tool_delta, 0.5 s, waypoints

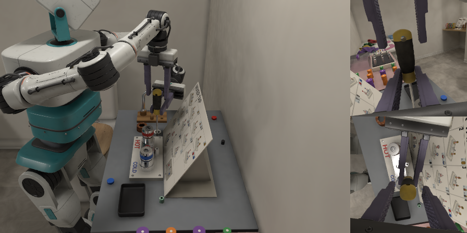R -49 516 977, 0 100 0, 96 0 -29, 56. L -50 589 978, -29 13 -95, -96 0 29, 26. Base. Camera 840, 2 53 85, 100 -3 0

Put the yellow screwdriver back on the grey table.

R485489475500500514500 L494508471493489501474 B500500500
